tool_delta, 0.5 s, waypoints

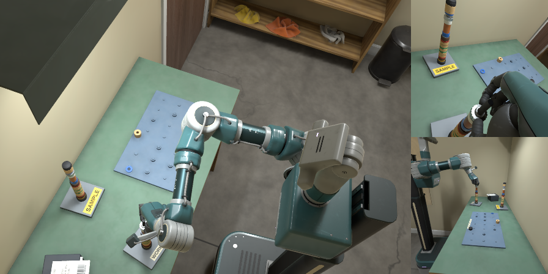R -76 1112 357, -24 97 -6, -31 -1 95, 12, tips 16 28 106, 18 65 108, 7 45 63, -10 42 56, -22 42 51. Camera 1332, 8 85 52, 100 -10 0

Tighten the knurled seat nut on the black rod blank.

R501500501502500491501t500499500i500501500m500500500r500499500l500500500
